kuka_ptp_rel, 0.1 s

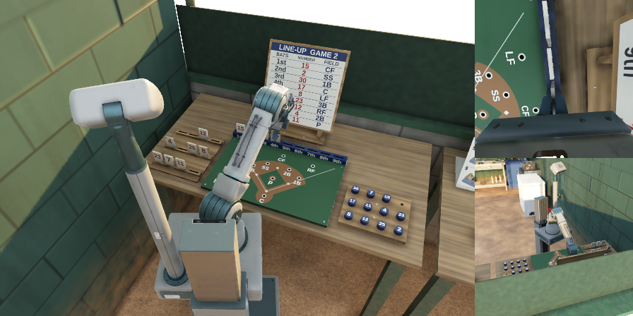R joints 32 51 15 80 -5 50 -87, 635 -200 876, 6 13 -99, 93 -37 1, 5. Torso joints 525. Base. Camera -600 -130 1990, 70 7 -71, 4 -100 -5

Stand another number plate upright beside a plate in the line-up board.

GRIP(26.0)
